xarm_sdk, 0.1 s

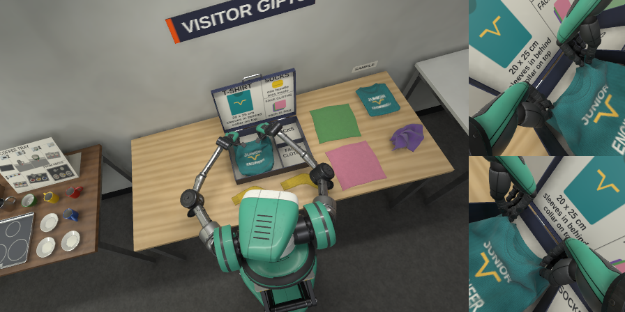R 684 -101 890, 1 2 -100, 91 41 1, 0, tips 15 37 125, 22 51 126, 3 52 126, -12 47 122, -27 48 109. L 682 53 895, 2 -3 -100, -90 43 -3, 0, tips 14 -43 124, 23 -54 127, 4 -46 124, -12 -47 122, -28 -49 110. Base. Camera -155 25 2270, 48 4 -87, -21 -97 -16
right.set_servo_cartesian([683.7, -101.2, 890.4, 179.3, -0.8, 114.1])
right.set_gripper_position(1)
right.move_thumb(15.2, 36.7, 124.6)
right.move_index(21.8, 51.4, 125.9)
right.move_middle(3.3, 52.3, 126.2)
right.move_ring(-12.2, 47.0, 121.9)
right.move_little(-27.2, 48.5, 109.4)
left.set_servo_cartesian([681.7, 53.5, 895.0, -178.5, -0.9, -115.4])
left.set_gripper_position(0)
left.move_thumb(13.5, -43.0, 123.6)
left.move_index(23.0, -53.8, 126.7)
left.move_middle(4.1, -46.2, 124.0)
left.move_ring(-12.5, -46.9, 121.8)
left.move_little(-27.9, -49.2, 109.5)
base.move(0.0, 0.0, 0.0)

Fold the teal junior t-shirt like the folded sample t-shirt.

right.set_servo_cartesian([674.0, -100.9, 907.9, 178.6, -0.5, 114.1])
right.set_gripper_position(0)
right.move_thumb(19.0, 69.8, 108.9)
right.move_index(19.2, 32.9, 117.3)
right.move_middle(4.6, 41.9, 120.7)
right.move_ring(-12.2, 47.7, 121.9)
right.move_little(-27.5, 49.2, 109.3)
left.set_servo_cartesian([671.2, 53.3, 912.5, -177.5, -0.4, -115.4])
left.move_thumb(19.1, -72.3, 108.7)
left.move_index(18.7, -31.1, 116.4)
left.move_middle(4.8, -40.7, 121.0)
left.move_ring(-12.4, -47.2, 121.7)
left.move_little(-27.8, -49.1, 109.5)
base.move(-0.1, 0.0, 0.0)
